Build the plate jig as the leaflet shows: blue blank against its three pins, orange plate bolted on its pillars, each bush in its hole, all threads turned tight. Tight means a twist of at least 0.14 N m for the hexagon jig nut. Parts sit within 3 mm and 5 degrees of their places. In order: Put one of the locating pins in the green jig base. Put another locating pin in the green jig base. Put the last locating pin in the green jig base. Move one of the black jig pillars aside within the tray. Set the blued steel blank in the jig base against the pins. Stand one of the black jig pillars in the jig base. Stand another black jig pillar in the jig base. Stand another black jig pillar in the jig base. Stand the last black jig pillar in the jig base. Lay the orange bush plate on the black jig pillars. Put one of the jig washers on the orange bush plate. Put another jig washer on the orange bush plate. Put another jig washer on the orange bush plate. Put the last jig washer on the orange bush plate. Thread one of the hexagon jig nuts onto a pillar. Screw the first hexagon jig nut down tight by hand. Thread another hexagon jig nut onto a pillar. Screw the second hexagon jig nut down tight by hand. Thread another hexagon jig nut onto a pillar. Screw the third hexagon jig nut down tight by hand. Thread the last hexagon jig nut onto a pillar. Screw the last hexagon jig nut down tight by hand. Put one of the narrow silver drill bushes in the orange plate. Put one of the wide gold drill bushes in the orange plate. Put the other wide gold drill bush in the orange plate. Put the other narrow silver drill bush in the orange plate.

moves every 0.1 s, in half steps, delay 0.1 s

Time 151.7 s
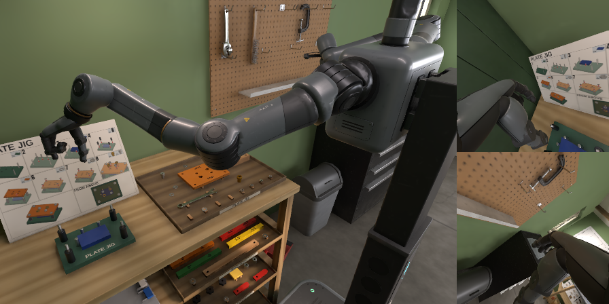C529 R617580603529593521527470592096t517487622i529606623m506607625r482607621e683525543 L388600427496600492600503497041t517493624i527415625m506456575r487460567e494571389

L569540565502536497500t500499500m500499500r500499500e527524470
L570540568502536497500t500497500i500505500m500500501r500500501e524524478
L570540568501536498500t500497500i500505500m500500501r500500501e521522483
L570540568499538497500t500497500
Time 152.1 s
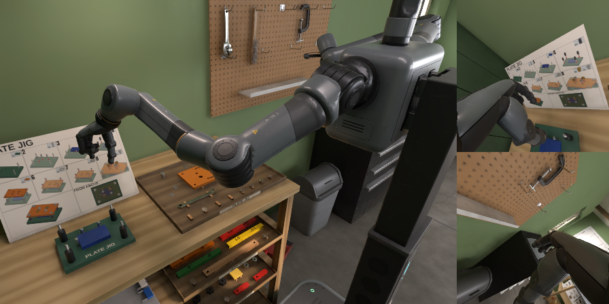C529 R617580603529593521527470592096t517487622i529606623m506607625r482607621e683525543 L403609441496600494596502471036t517490624i527419625m506456575r487459567e500577383

L570540568501538496500t500497500
L568540567502536497500t500497500
L569542565502534497500i500504500m500500499r500500499
L571540567502536497500t500493499i499509498m500500497r500500497
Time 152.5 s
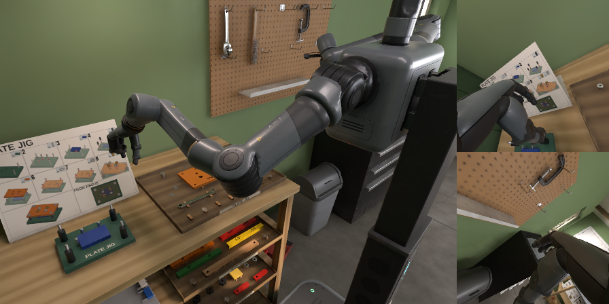C529 R617580603529593521527470592096t517487622i529606623m506607625r482607621e683525543 L418617456496600495584501446031t517486624i526423625m506456575r487460567e503581381

L569538565501536498500t500499500i500500499m500500499r500500499
L569540565501536498500i500496500m500500501r500500501
L570540568501536496500
L570540568501534496500
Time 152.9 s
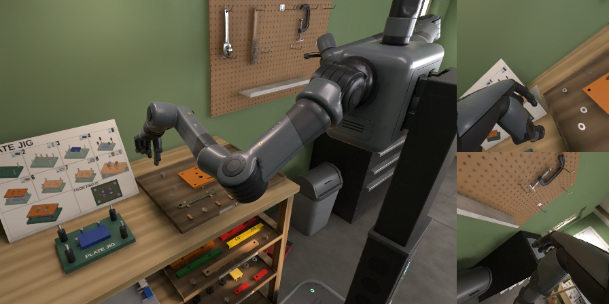C529 R617580603529593521527470592096t517487622i529606623m506607625r482607621e683525543 L434626470496600496567500426027t517484624i526425624m506456574r487460566e506585381

L569540565501534498500
L571540567501536498500
L569538565501536498500
L570540568502536497500
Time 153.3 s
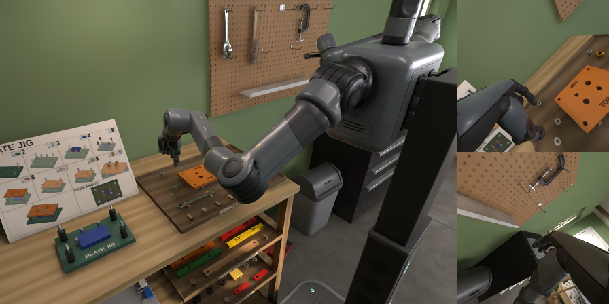C529 R617580603529593521527470592096t517487622i529606623m506607625r482607621e683525543 L449635484497600497546499411028t517484624i526424625m506456575r487460567e506588386

L568542567502534497500
L566542563501534498500
L559542556501536498500
L547540546502536497500
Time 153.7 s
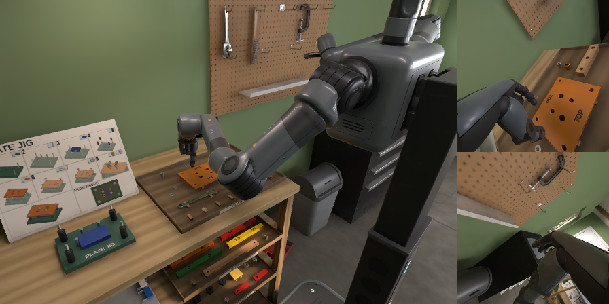C529 R617580603529593521527470592096t517487622i529606623m506607625r482607621e683525543 L464644498498600499521499402028t517484624i526424625m506456575r487460567e506592394

L535536533502536497500
L523534523501534498500
L512532511501534498500
L505526503502534497500
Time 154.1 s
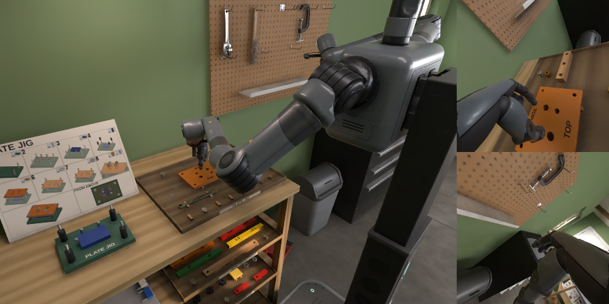C529 R617580603529593521527470592096t517487622i529606623m506607625r482607621e683525543 L472652506499600499494499400028t517484624i526424625m506456575r487460567e504592401

L500518500501522498500
L500512500
L500508500
hold
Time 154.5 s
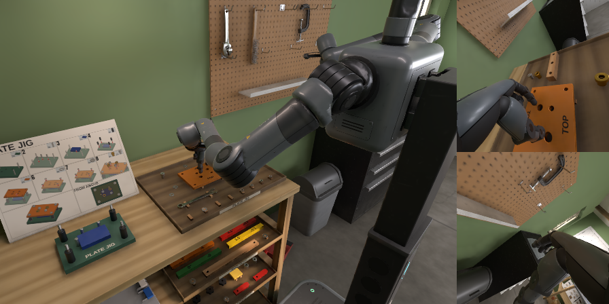C529 R617580603529593521527470592096t517487622i529606623m506607625r482607621e683525543 L473656507500600500478500402028t517484624i526424625m506456575r487460567e503592405

L501502498
R500500500
hold
hold
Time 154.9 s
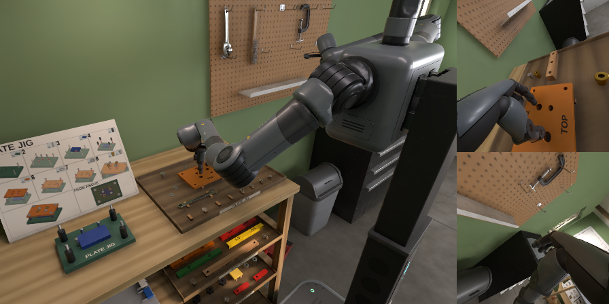C529 R617580603529593521527470592096t517487622i529606623m506607625r482607621e683525543 L473657507500600500478500402028t517484624i526424625m506456575r487460567e503592405

hold
L498502499
L498506496
L498508496501498498500
L499510494
L498508496
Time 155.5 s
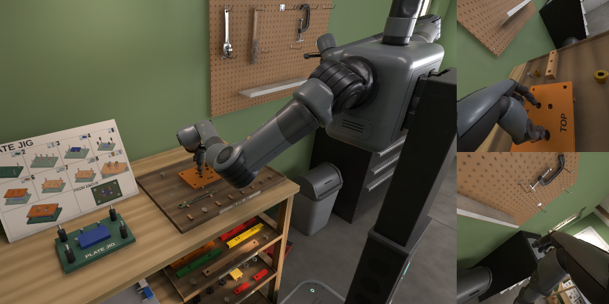C529 R617580603529593521527470592096t517487622i529606623m506607625r482607621e683525543 L473658506500600500479500402028t517484624i526424625m506456575r487460567e503592405

L499506497
L500504500
L500504500
L500506500
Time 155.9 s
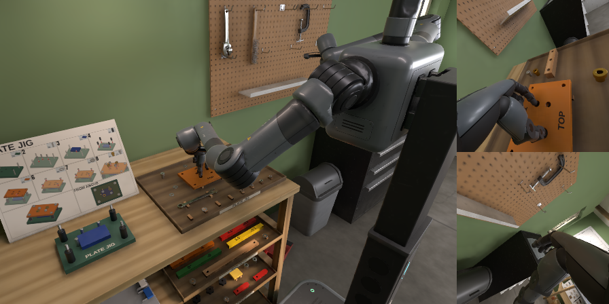C529 R617580603529593521527470592096t517487622i529606623m506607625r482607621e683525543 L472660505501600500479501402028t517484624i526424625m506456575r487460567e504592404

L500506500
L500508500
L500510500
L500510500
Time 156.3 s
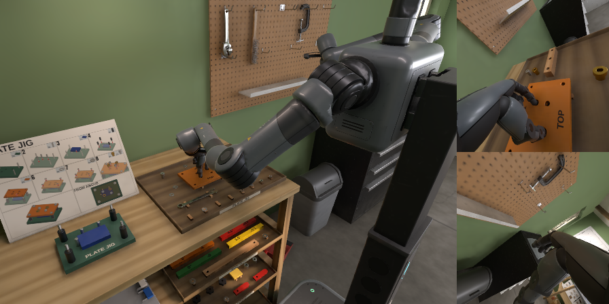C529 R617580603529593521527470592096t517487622i529606623m506607625r482607621e683525543 L472661505500600500479501402028t517484624i526424625m506456575r487460567e504593405

L500512500t499500500
L498516499i500499501
L498518499i500498501
L498518499
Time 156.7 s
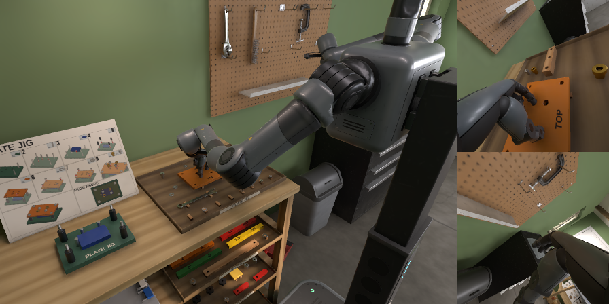C529 R618580603529593522527470592096t517487622i529606623m506607625r482607621e683525543 L473663506500600501479501402028t517484624i526425625m506456575r487460567e504593406

L498518499i500497500
L497502501t499501500i500496500
hold
Li500496500
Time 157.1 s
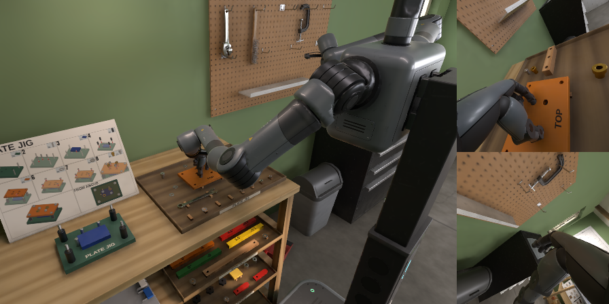C529 R618580603529593522527470592096t517487622i529606623m506607625r482607621e683525543 L473663505500600500479500402027t517483623i526425625m506456575r487460567e504593406

Li500495500
Lt499502500
hold
L500502500t500493499i499507499m500500499r500500499
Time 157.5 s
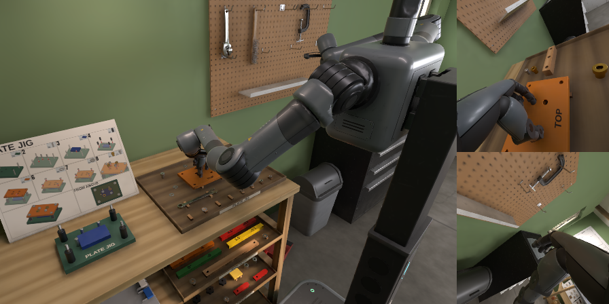C529 R618580603529593521527470592096t517487622i529606623m506607625r482607621e683525543 L472663506500600500479501402027t517483623i526424625m506456575r487460567e504593406

Lt501482497i499517496m500500497r500500497
Lt502473494i498526493
Lm500500497r500500497
L500500500501500498500t502473494m500500497r500500497
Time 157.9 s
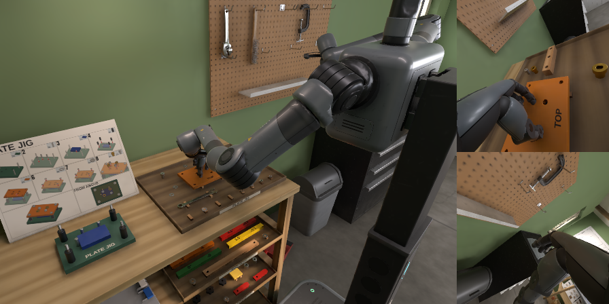C529 R617580603529593521527470592096t517487622i529606623m506607625r482607621e683525543 L472663505500600500479500402025t517482623i526426625m506456572r487460564e504593406

Lm500500497r500500497
Lm500500497r500500497
hold
Lm500500497r500499497
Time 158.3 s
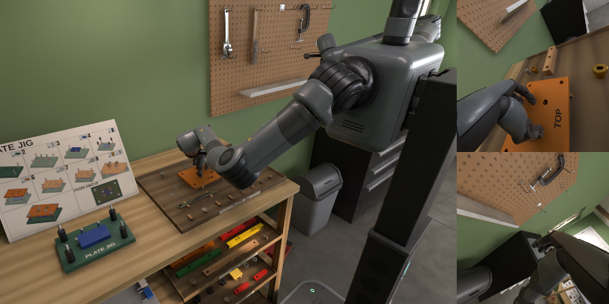C529 R617580603529593521527470592096t517487622i529606623m506607625r482607621e683525543 L472663505501600501480501402025t516482623i526426625m506456568r487460560e504593405

hold
Lm500500497r500499498
L500498500
hold
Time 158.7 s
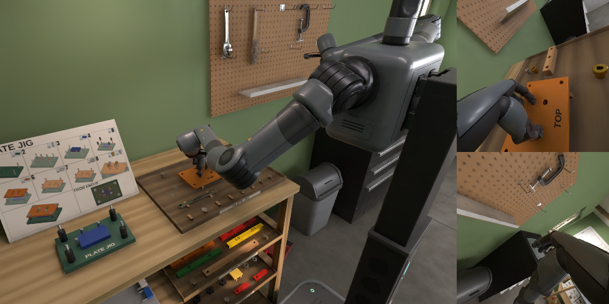C529 R617580603529593521527470592096t517487622i529606623m506607625r482607621e683525543 L472663505501600500480501402025t516482623i526426625m506456565r487458558e504593405

Lt504474493m500499499r500499499
L499496502
L499494502
L499492502
L500488500
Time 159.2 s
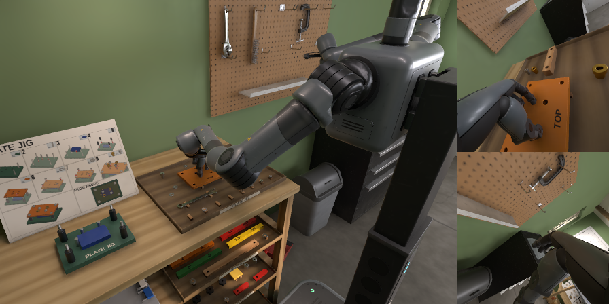C529 R617580603529593521527470592096t517487622i529606623m506607625r482607621e683525543 L472663505501600500480501402025t516481623i526425625m506455564r486457556e504593405

L500482500
L502478501
L503474499
L501466498
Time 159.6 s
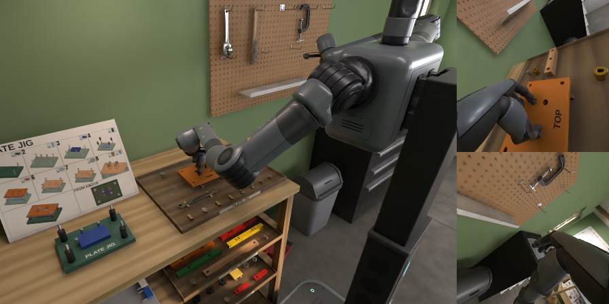C529 R617580603529593521527470592096t517487622i529606623m506607625r482607621e683525543 L472660506501600501479501402025t515481623i526425625m506455564r486457556e504593405

L498460496
L494456491500494500500i498526492
L488456482500480500500
L482458473500468500500
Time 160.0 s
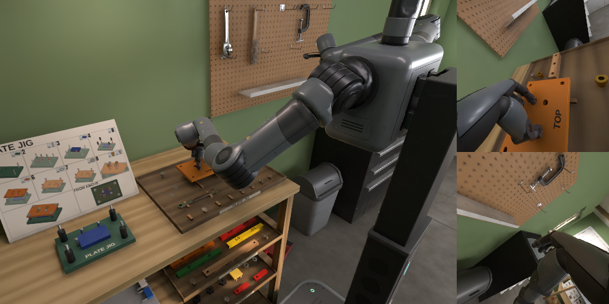C529 R617580603529593521527470592096t517487622i529606623m506607625r482607621e683525543 L471653504501600501483501401024t515481623i526425625m506455564r486457556e503591402

L477464466500464500500
L475470462497464501500
L473476461497462501500t506475494
L472480459500462500500
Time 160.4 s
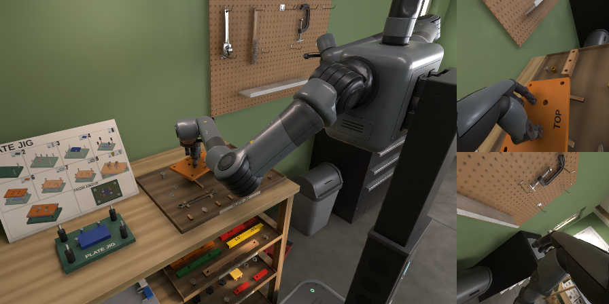C529 R617580603529593521527470592096t517487622i529606623m506607625r482607621e683525543 L466646497501600500510500400025t515481623i526425625m506455564r486457556e504590393

L472484459500464500500
L471484457500464500500
L471484457500464500500
L471486457499464502500
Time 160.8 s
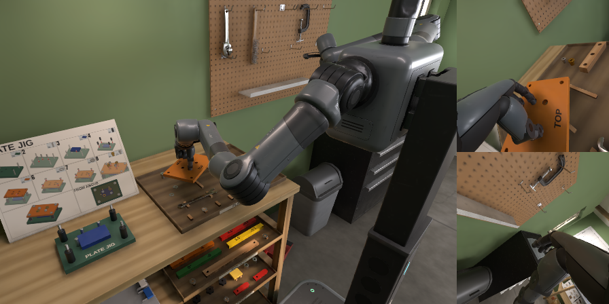C529 R617580603529593521527470592096t517487622i529606623m506607625r482607621e683525543 L459644488501600501536500407025t517481623i526425625m506455564r486457556e508590386

L472486459499464502500
L472486459500464500500
L472486459500464500500
L473486458499464502500
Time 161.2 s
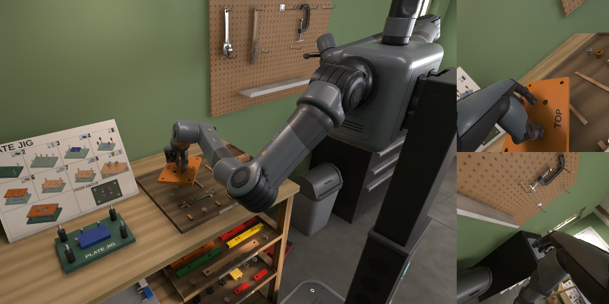C529 R617580603529593521527470592096t517487622i529606623m506607625r482607621e683525543 L453642480501600501560500420025t517481623i526425625m506455564r486457556e512592382

L473486458499464502500
L473486458500464500500
L472484459500464500500
L470486458497464501500
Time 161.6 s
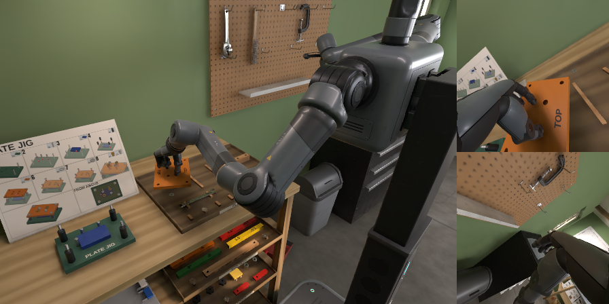C529 R617580603529593521527470592096t517487622i529606623m506607625r482607621e683525543 L446640471501600501579500439025t517481623i526425625m506455564r486457556e515594380

L471486457497464501500
L472486459500464500500
L473486461500464500500
L473484458499464502500
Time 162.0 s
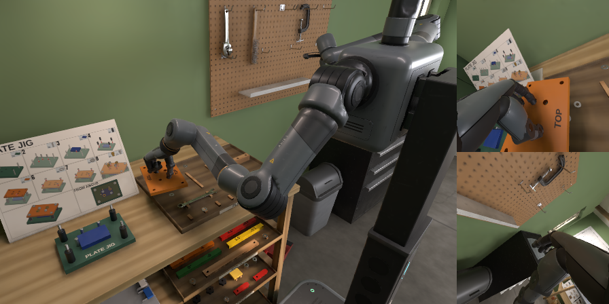C529 R617580603529593521527470592096t517487622i529606623m506607625r482607621e683525543 L440638462501600500593499462025t517481623i526425625m506455564r486457556e517595380

L473484458499464502500
L472484459500464500500
L472486459500464500500
L470484458499464502500
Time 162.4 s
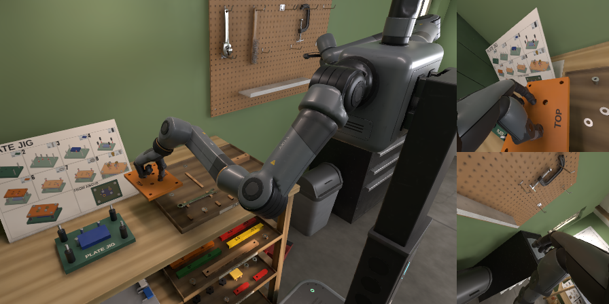C529 R617580603529593521527470592096t517487622i529606623m506607625r482607621e683525543 L433636453501600500599499489025t517481623i526425625m506455564r486457556e518597382

L472486459497464501500
L472484459500464500500
L475484459500464500500
L475486459499464502500
